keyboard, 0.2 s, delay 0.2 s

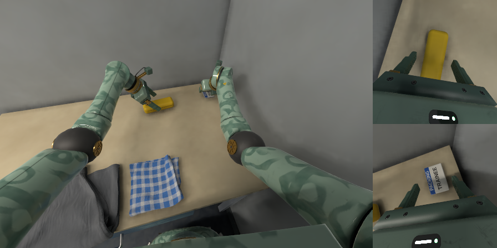R 119 471 601, -8 77 64, 99 0 13, 81. L -147 465 507, 47 85 24, 33 8 -94, 87. Base. Head -6 52. Camera 1317, 0 79 62, 100 0 0

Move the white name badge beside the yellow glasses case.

R> f8 w4 L> d4 f8 w1
